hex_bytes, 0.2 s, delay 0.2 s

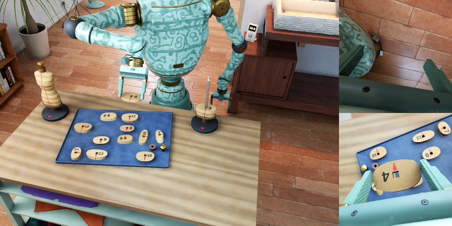R -160 800 1050, -13 76 -63, -98 1 21, 85. L 355 1400 1720, 0 100 0, 98 0 -21, 110. Base. Camera 1862, 0 65 76, 100 0 0

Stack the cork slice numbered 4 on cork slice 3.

8055B06667E380E82447B800800800800800800000800800800
